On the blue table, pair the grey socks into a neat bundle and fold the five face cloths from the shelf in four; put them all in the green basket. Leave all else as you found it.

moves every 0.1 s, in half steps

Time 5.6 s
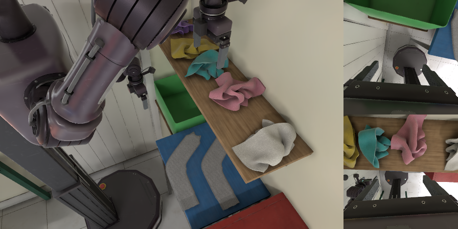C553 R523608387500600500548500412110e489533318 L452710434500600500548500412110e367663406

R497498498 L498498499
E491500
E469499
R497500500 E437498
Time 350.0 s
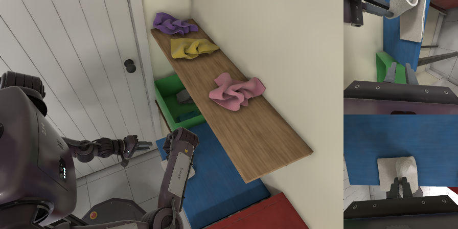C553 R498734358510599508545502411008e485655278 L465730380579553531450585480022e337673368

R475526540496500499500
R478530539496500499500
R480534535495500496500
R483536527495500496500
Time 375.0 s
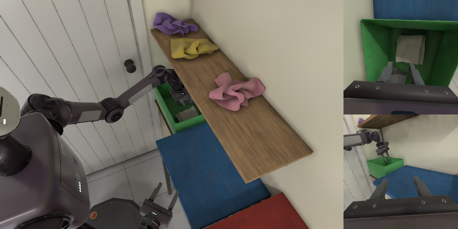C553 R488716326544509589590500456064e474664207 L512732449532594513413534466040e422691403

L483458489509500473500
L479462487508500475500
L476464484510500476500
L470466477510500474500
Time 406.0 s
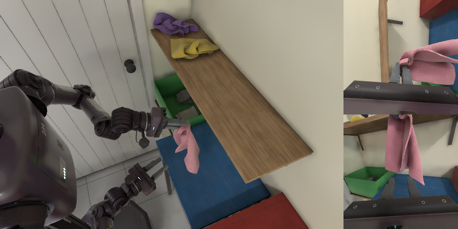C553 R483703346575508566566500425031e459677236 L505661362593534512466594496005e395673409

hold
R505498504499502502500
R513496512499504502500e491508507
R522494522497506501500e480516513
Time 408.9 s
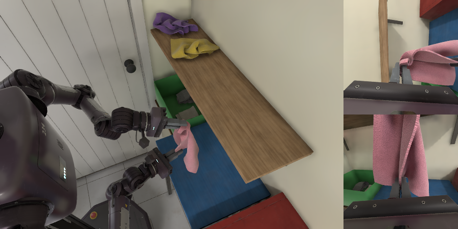C553 R501702360580512558559500419003e456682247 L505661362593534512466594496005e396673409

hold
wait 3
R497498490494498498500 L494500500497500501500
R498496484489494496500 L491502501497500503500
R499496476483490495500 L487506501496502505500
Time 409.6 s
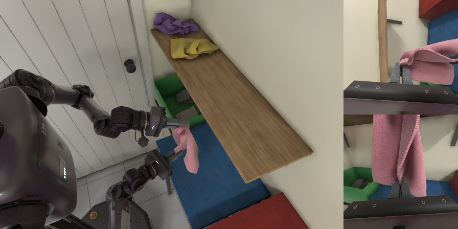C553 R501702358579514560561494421003e457681244 L504662362593535511465594495005e394673410

R502496468477488493500 L484508502493502506500
R501494466473488491500 L481510503493502506500
R500494468473488491500e530468458 L481510503493502506500
R500492468473488491500 L481512503493502506500
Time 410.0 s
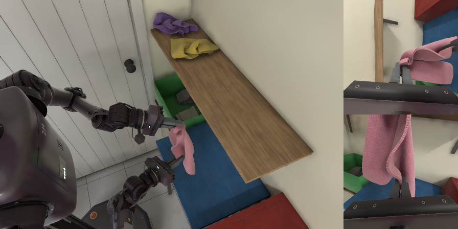C553 R501701350574522563567475430003e462675235 L501664364591540508460591491005e385675408

R500492468473486491500 L481512503493504506500
R497492469473486491500 L481512503493504506500
R497490471473486491500 L481514503493502508500
R499490471473488491500 L482512501493502508500
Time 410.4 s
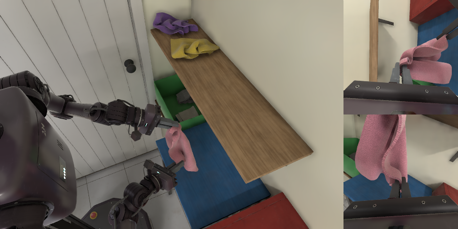C553 R501699344569531565571458444003e466667226 L497667365589545504456589487005e376679401

R499490471473488491500 L481514503493502506500
R496490473473486491500 L481516503493502506500
R495490474473486491500 L481516503493504508500
R497488475475488492500 L482514501493504508500
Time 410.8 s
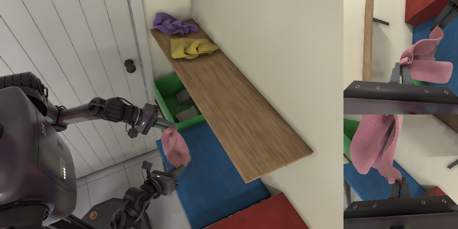C553 R501697338565540565573444461003e469660218 L494671366587550499451586484005e369684389

R495486474475488492500 L480516501493502506500
R495484474473486491500 L482518501493502506500
R494484476473486491500e514456476 L481520503493502508500
R494482476473488491500 L480520503493502508500
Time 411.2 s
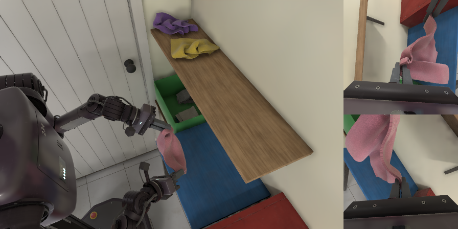C553 R500694332562548562572433480003e471651212 L490675367584554495447582480005e367686378

R494480476473488491500 L480520503493504508500
R494480478473486491500 L480522501493504506500
R493480480473486493500 L480524501495502507500
R491478479473486493500 L478522500494502509500
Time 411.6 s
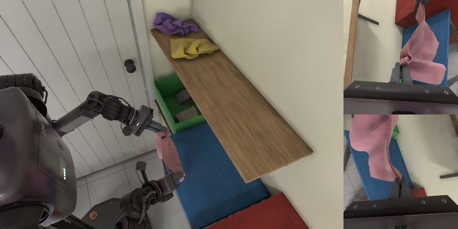C553 R499690327559557557568427502003e472643208 L486680367581557491442579478005e366687372

R491476479475488492500 L480522503493504508500
R492478482477488493500 L482522501493504506500
R493482484477488493500 L483520500493502506500
R493486486483492495500 L485516500496500505500
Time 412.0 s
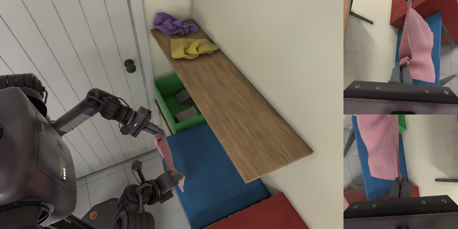C553 R499685323558563552563425520003e473639206 L483684367579560486438575475005e365687371

R493490491488496497500 L489510500497502503500
hold
R498500499496498499500
hold
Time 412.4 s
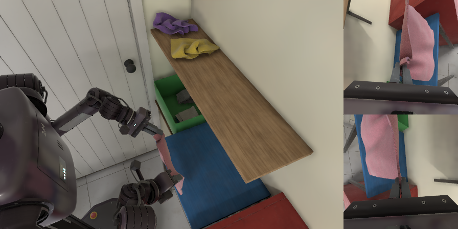C553 R498684323558564550562425524003e474639208 L482685367578561485438574475005e365687372

hold
hold
hold
R496500500 L497500501
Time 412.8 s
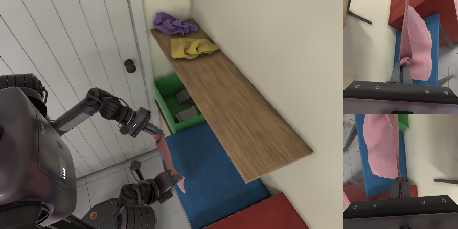C553 R498684323558564550562425524003e475639208 L482685367578561485438574475005e365687372

L497502503
R496498500
hold
hold
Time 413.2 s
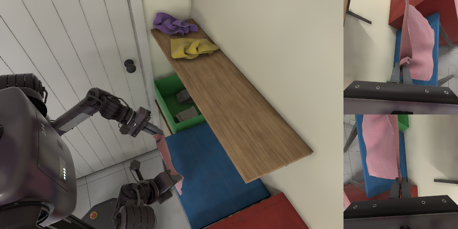C553 R498684323558564550562425524003e475639208 L482685368578561485438574475005e364687372

hold
hold
hold
hold
